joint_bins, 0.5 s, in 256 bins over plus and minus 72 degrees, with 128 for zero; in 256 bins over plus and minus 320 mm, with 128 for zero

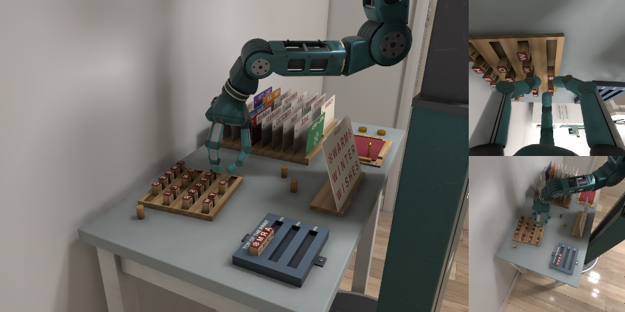R joints -43 -14 105 -16 -62 -109, 280 225 67, -11 40 -91, -95 23 21, 24, tips 0 -20 153, 18 10 152, -18 10 152. Torso joints 825. Base. Camera -238 854 472, 55 -72 -43, -80 -60 -1

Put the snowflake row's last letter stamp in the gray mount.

146 134 121 139 134 106 43 128 128 128 128 128 128 128 128 128 128 128 128 128
